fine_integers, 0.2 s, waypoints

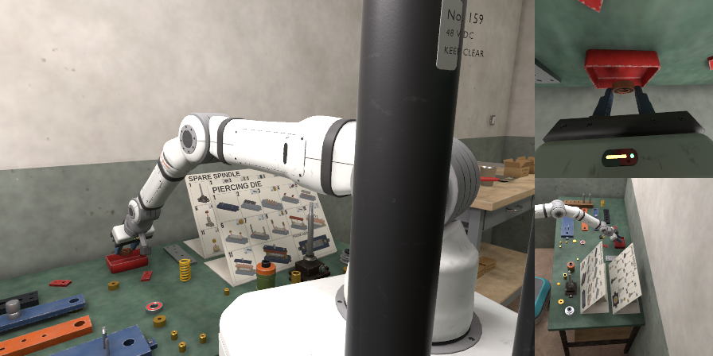R 844 367 58, 63 30 -71, -42 91 0, 39. Base. Camera -225 290 462, 92 -35 -18, -35 -94 0
84437,36663,5802,-5162,23195,2097,3903,0,0,0

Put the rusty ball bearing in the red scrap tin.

84694,36780,2602,-5118,23089,2118,58,-32,0,0
